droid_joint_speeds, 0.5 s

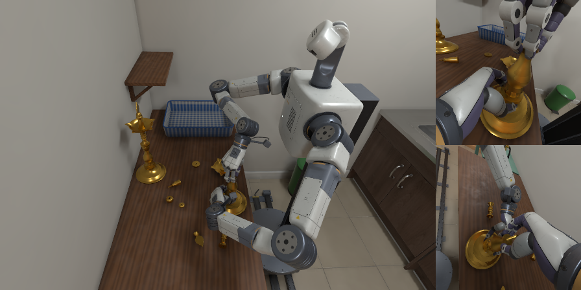R joints 73 16 -95 125 40 -72 62, 344 104 979, -1 1 -100, 61 80 0, 22, tips 16 29 124, 24 64 125, 6 68 126, -10 43 56, -22 41 51. L joints 45 52 -85 93 -44 49 135, 351 106 851, -63 -44 -64, -50 86 -10, 39, tips 15 -21 124, 24 -77 125, 7 -72 125, -10 -43 56, -22 -42 51. Torso joints 769. Base. Camera 476 770 1721, -6 -76 -64, -100 5 4

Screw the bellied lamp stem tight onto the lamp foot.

[-0.13, -0.56, 0.00, -0.24, -0.07, -1.33, 1.62, 0.93, -0.003, -0.002, 0.000, 0.000, 0.000, 0.000, 0.001, -0.001, -0.002, 0.000, 0.000, 0.000, 0.000, 0.000, 0.000, 0.00, 0.00, 0.00, 0.01, 0.00, 0.00, 0.01, 0.75, 0.000, 0.000, 0.000, 0.000, 0.000, 0.000, 0.000, 0.000, 0.000, 0.000, 0.000, 0.000, 0.000, 0.000, 0.000, -0.001, 0.000, 0.000, 0.000]
